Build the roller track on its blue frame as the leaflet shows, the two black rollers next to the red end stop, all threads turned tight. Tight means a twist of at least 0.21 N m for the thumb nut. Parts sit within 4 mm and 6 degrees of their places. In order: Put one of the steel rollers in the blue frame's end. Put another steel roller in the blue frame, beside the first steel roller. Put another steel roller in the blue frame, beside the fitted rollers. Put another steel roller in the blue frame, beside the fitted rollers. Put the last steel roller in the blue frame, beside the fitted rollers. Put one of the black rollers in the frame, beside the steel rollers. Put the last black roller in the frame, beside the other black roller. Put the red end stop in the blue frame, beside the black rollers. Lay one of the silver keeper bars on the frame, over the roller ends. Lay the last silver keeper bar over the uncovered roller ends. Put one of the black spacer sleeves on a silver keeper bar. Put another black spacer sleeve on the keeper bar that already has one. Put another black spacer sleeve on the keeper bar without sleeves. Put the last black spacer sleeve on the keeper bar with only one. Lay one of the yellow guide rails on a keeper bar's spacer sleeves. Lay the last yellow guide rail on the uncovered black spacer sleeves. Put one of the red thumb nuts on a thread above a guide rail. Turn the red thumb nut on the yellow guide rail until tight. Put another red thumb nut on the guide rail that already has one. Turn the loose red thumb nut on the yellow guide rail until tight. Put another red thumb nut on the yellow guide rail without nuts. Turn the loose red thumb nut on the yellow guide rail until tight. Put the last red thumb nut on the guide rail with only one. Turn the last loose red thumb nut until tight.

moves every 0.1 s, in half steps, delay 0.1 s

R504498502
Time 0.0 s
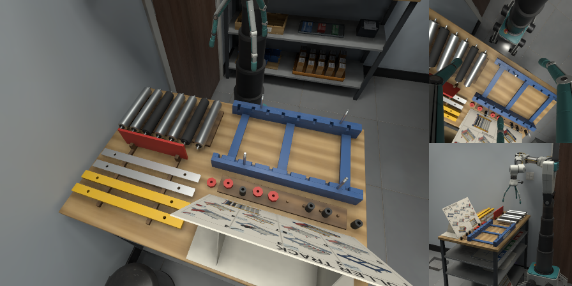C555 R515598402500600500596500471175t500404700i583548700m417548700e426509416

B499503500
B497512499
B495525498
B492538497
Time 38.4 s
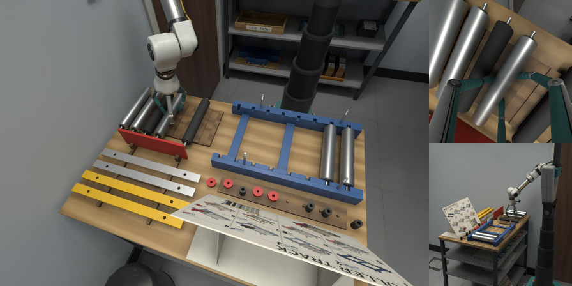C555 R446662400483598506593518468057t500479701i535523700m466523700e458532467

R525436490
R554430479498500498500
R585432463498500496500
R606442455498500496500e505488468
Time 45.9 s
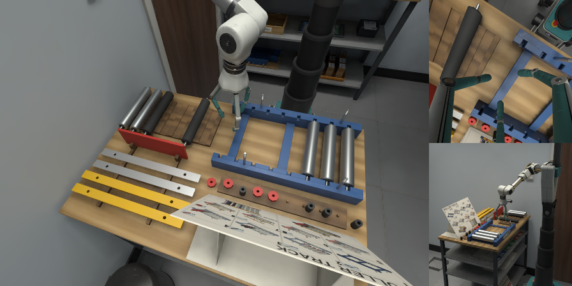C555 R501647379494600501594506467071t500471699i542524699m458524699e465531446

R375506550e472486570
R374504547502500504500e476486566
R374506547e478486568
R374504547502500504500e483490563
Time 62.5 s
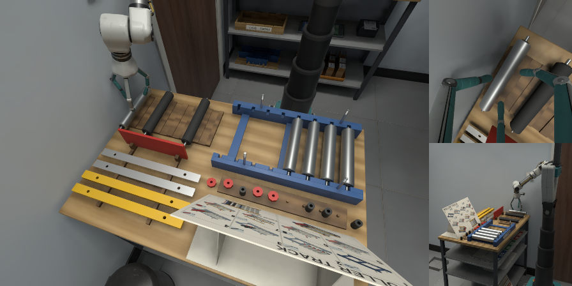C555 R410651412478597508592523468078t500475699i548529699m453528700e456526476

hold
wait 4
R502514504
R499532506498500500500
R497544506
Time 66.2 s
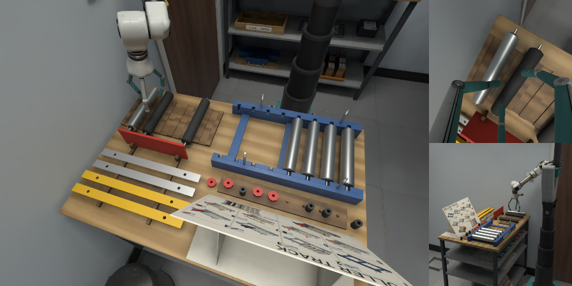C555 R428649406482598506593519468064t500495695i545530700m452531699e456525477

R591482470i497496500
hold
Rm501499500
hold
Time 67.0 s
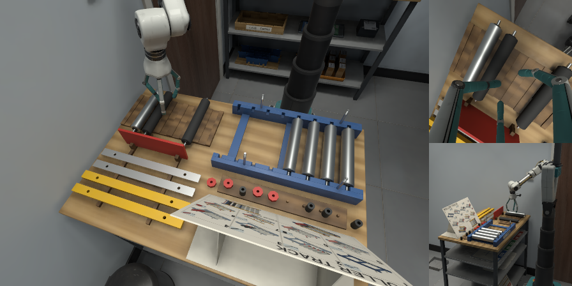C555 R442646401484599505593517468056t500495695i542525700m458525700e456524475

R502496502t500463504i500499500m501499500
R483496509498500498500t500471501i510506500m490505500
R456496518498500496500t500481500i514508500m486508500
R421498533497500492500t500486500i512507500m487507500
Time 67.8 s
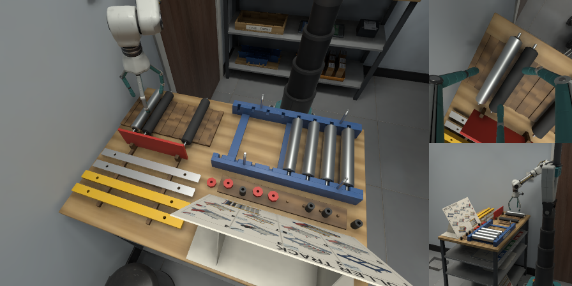C555 R425648408491600503594509467105t500441699i551529700m449530700e455524480

hold
hold
hold
hold
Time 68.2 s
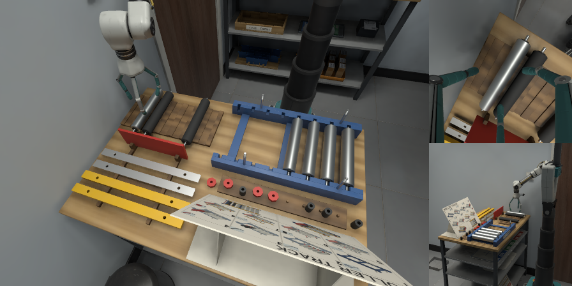C555 R422651409493600502594507467105t500441700i551529700m449530700e455525479

Rt500505500i502501500
Rt500519500
Rt500518500
Rt500516500
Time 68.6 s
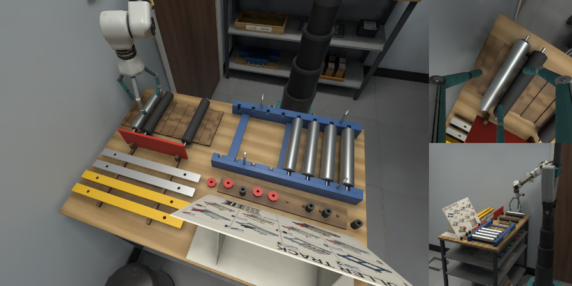C555 R422651409493600502594507467097t500454700i552530700m449530700e455525479

Rt500514500
Rt500514500
hold
Rt500504500
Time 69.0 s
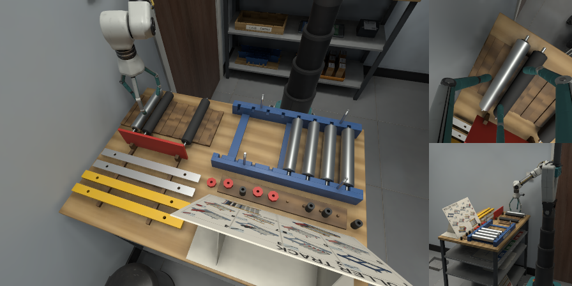C555 R422651409493600502594507467085t500473700i552530700m449530700e455525479

hold
hold
R502516502500500498500e504504480
R502536504
R502548504
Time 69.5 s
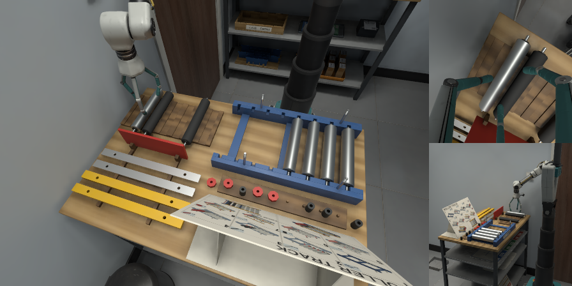C555 R422653409493600502594507467084t500475700i552530700m449530700e456526478

R502548502
R502540504
R502530502m499500500
R502516502i499501500m499501500
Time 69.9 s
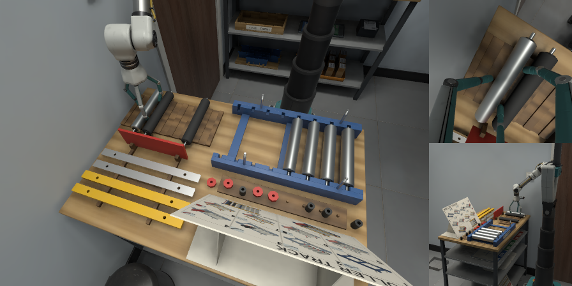C555 R421661409494600502594506467084t500475700i553530700m449530700e457529474

hold
hold
Rm499501499
Ri500502499m499502499
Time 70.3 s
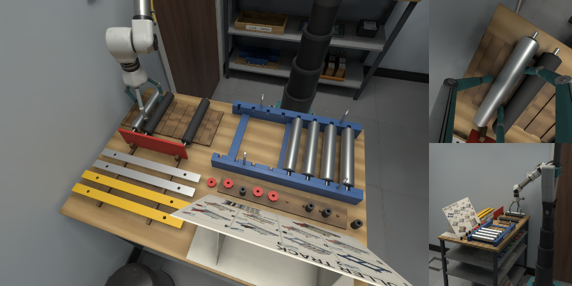C555 R421663409494600502594506467084t500475700i552530700m448530700e457530472

hold
Ri501503499m498503500
Rt500513499i485493500m515494500
Rt500519495i484492500m516493500
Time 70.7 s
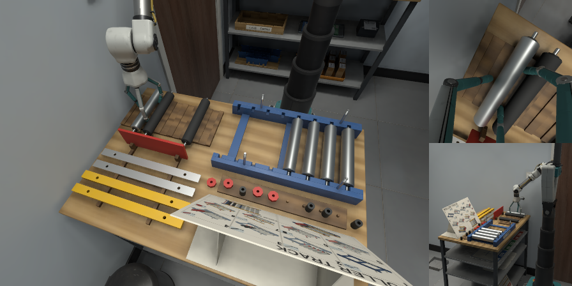C555 R421663409494600502594507467083t500476700i552530699m448530699e457530472

Rt500519494
Rt500520493i498495500m501495500
Rt500520493i502495500m497495500
Rt500520493i504495500m495495500
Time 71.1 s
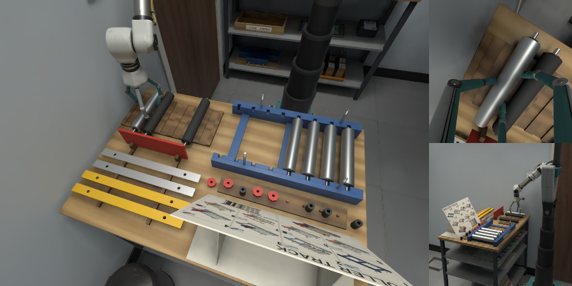C555 R421663409494600502594507467065t500484698i541530699m459530699e457530472

Rt500519493i504494500m495494500
Ri505493500m495493500
Rt500517494
hold
hold
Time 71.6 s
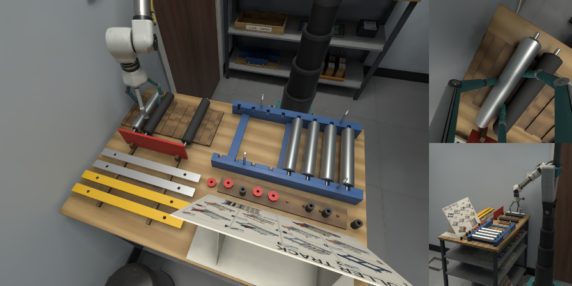C555 R421663409494600502594507467069t500486698i544531699m455531700e457530473

R508476501
R508452499
R514416497
R523394494500502498500
R552392482e493458536
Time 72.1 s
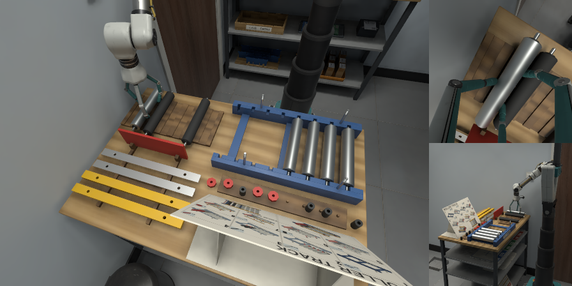C555 R422657409494600502594507467069t500487697i545532699m455531700e456528476

R583408469e496466520
R610438457500498498500i502491500e498480498
R625464452e500492478
R631482451500500498500m498491500
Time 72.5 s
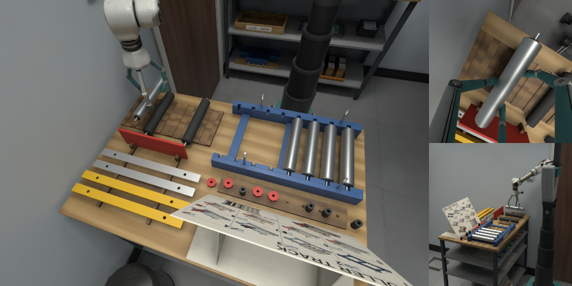C555 R433642404494600502594506467069t500487697i545532699m455532700e455521481

R631486449
R631486449500500496500
R633488449
R633488449e511504439
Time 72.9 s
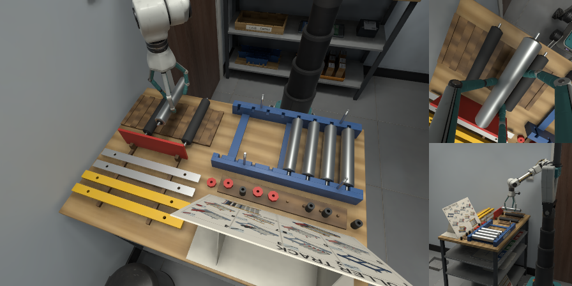C555 R455639396495600502594505467069t500487697i545531699m455531700e456521475

R633488449498500498500e514502433
R633488449498500498500e516500433
R633490451e520504425
R631488449498500496500e525506422
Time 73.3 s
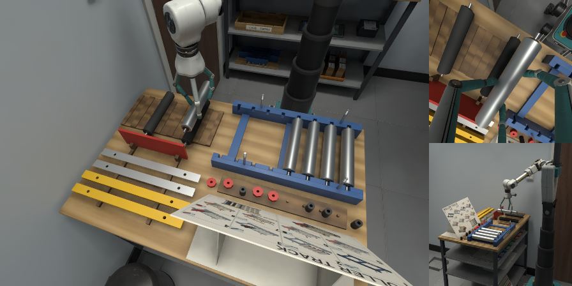C555 R478638387496600502594504467069t500487697i545532699m455531700e458522463

R631488449
R631486449
R633486449498500498500
R633486449e543510415
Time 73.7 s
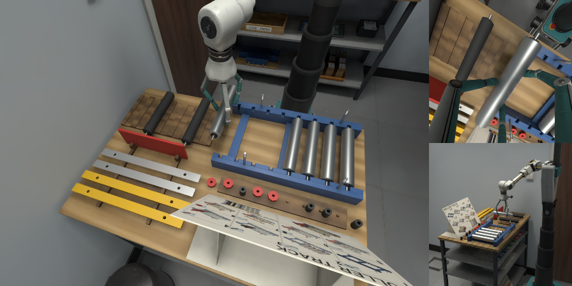C555 R500637378498600501594503467069t500487697i545532699m455531700e463523449

R633488449498500498500e550510414
R631490449498500496500e556508412
R629498451
R616526456
